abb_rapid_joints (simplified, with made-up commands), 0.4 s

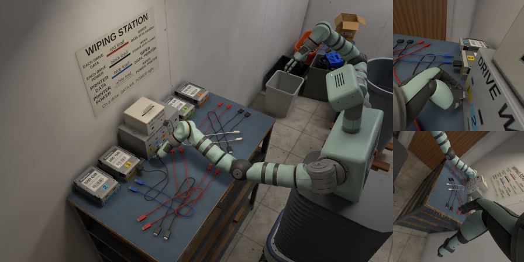R joints 49 94 7 112 -93 105 123, 418 -309 233, 16 -8 -98, 42 91 0, 81, tips 13 -10 103, 18 89 104, 3 90 105. L joints 77 27 -4 45 13 -97 161, 779 385 39, 77 7 -63, 28 -93 24, 3, tips -1 -29 101, 13 -53 105, 6 -38 52. Torso joints 160. Base. Camera 100 1050 1132, 39 -58 -71, -84 -55 0
T_ROB_R: MoveAbsJ [49.3,94.4,7.4,111.8,-93.4,105.1,123.2], v10, fine, tool0;
T_ROB_R: g_MoveTo 80.6;
T_ROB_R: Set_thumb [12.7,-10.4,103.3];
T_ROB_R: Set_index [17.8,89.0,104.3];
T_ROB_R: Set_middle [3.4,89.6,105.3];
T_ROB_L: MoveAbsJ [76.6,26.5,-3.7,45.4,13.4,-96.7,161.0], v10, fine, tool0;
T_ROB_L: g_MoveTo 3.4;
T_ROB_L: Set_thumb [-1.1,-29.4,100.7];
T_ROB_L: Set_index [13.4,-52.5,105.1];
T_ROB_L: Set_middle [5.8,-38.1,52.2];
Set_torso [159.7];
Set_base [0.0,0.0,0.0];

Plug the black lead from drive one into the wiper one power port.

T_ROB_R: MoveAbsJ [50.2,94.4,6.2,111.5,-93.5,104.9,123.0], v20, fine, tool0;
T_ROB_R: Set_thumb [12.6,-10.3,103.3];
T_ROB_L: MoveAbsJ [79.6,26.3,-5.4,38.7,12.0,-92.1,160.8], v80, fine, tool0;
T_ROB_L: g_MoveTo 0.0;
T_ROB_L: Set_thumb [16.5,-61.8,84.2];
T_ROB_L: Set_index [20.7,-16.5,83.0];
T_ROB_L: Set_middle [5.8,-38.2,52.1];
Set_base [0.1,0.0,0.0];
